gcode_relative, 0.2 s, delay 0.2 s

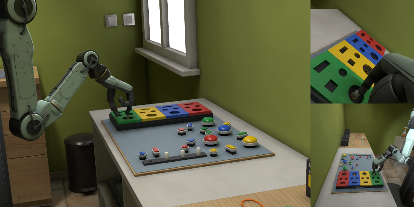R 372 280 82, 2 2 -100, 91 41 3, 12, tips 19 34 149, 21 77 150, 8 52 90, -13 48 79. Base. Camera 678 -1611 572, -9 97 -24, 100 8 -5

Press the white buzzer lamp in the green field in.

G91 G1 X-0.1 Y-0.5 Z1.9 A0.0 B0.0 C0.0 S13.8
M100 (index) 0.1 -3.8 -1.5
